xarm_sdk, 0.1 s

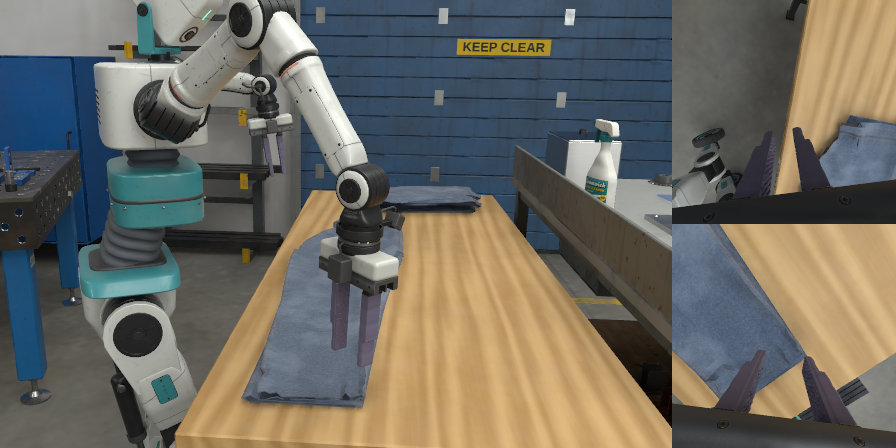R 251 -636 81, -3 4 -100, 28 -96 -5, 51. L 445 362 182, 14 -2 -99, 98 -15 14, 25. Base. Camera -117 -1440 517, 37 89 -26, 92 -38 1
right.set_servo_cartesian([250.7, -635.7, 80.9, -177.2, 0.7, 16.3])
right.set_gripper_position(342)
left.set_servo_cartesian([444.7, 362.4, 182.0, 171.9, 0.1, 81.3])
left.set_gripper_position(166)
base.move(0.0, 0.0, 0.0)

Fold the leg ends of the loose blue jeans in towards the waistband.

right.set_servo_cartesian([241.6, -632.1, 81.4, -178.0, 0.9, 9.3])
right.set_gripper_position(355)
left.set_servo_cartesian([444.8, 362.4, 182.0, 171.9, 0.1, 81.3])
base.move(0.1, 0.0, 0.0)
